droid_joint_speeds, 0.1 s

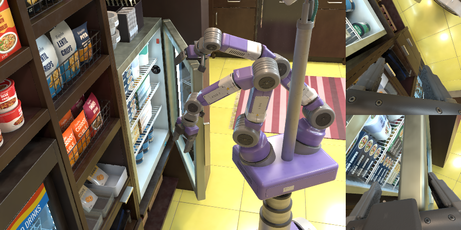R joints -77 54 7 34 -49 85 72, 294 345 735, 70 26 -67, 13 -96 -23, 94. L joints 54 -34 -14 140 -19 38 52, 97 450 449, 15 25 -96, -92 -32 -23, 71. Torso joints 246. Camera -1139 789 1437, 81 -20 -55, -28 -96 -6

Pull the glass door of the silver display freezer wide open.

[-0.06, -0.06, -0.04, 0.23, 0.00, 0.00, 0.33, 0.00, 0.01, -0.02, 0.01, 0.01, 0.00, 0.01, 0.01, 0.24, 0.000]
